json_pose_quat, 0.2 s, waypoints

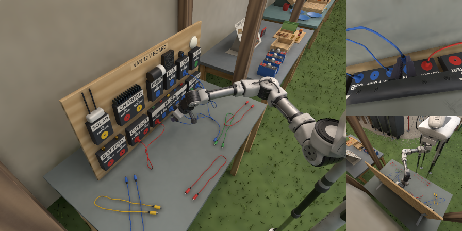R 907 40 109, 50 1 -87, -1 100 0, 11. Base. Camera 382 733 946, 45 -58 -68, -80 -60 -1
{"arm": {"position": [0.907, 0.040, 0.109], "rotation": [0.256, -0.005, 0.967, 0.001], "gripper": 0.011}, "base": [0.000, 0.000, 0.000]}

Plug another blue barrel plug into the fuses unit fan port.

{"arm": {"position": [0.927, 0.041, 0.109], "rotation": [0.257, -0.005, 0.966, 0.001], "gripper": 0.000}}
